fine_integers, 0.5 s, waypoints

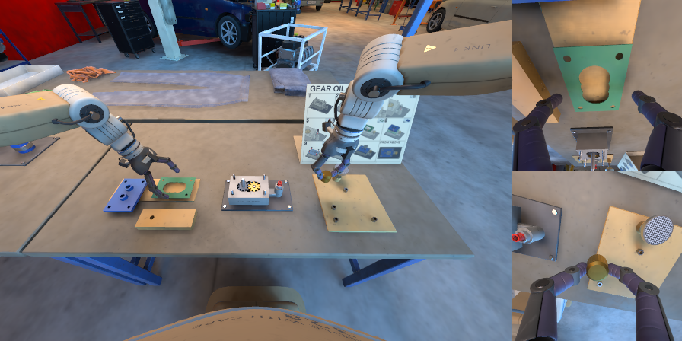R 448 -216 118, 0 0 -100, 21 -98 0, 23, tips 0 -19 145, 0 20 146. L 473 298 45, 0 -35 -94, 100 -1 0, 98, tips 0 58 146, 0 -57 147. Base. Head 0 48. Camera 108 1 517, 67 0 -75, 0 -100 0
44833,-21645,11754,31201,3260,21,2324,0,-1938,14499,0,2046,14572,47319,29810,4488,20315,20213,-3680,9834,0,5803,14634,0,-5691,14679,0,0,0,24,8386

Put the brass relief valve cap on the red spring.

44874,-10519,11555,27461,15231,-6,849,0,573,13342,0,-1656,12682,47335,29890,4450,20311,20211,-3684,9867,0,5819,14631,0,-5723,14675,-2,-4,-1,31,8384
